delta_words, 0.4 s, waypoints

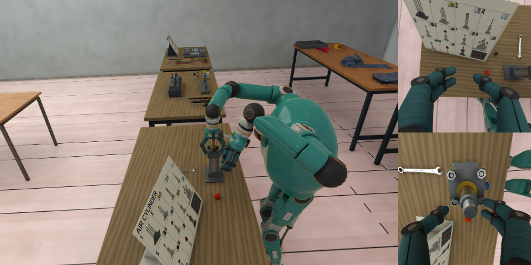R 45 753 1079, 0 100 2, 100 0 4, 62, tips 0 -38 146, 12 42 147, -12 39 147. L 76 603 779, -42 91 -2, -1 2 100, 30, tips 0 24 146, 12 -23 147, -12 -23 147. Base. Camera 940, -2 51 86, 100 3 0

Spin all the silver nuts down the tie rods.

R right 12 down 1 away 26 tipaway 0 close 4t500501500i500495500m500498500 L right 0 tipaway 0 close 1t500501500i500500500m500500500 B500500500
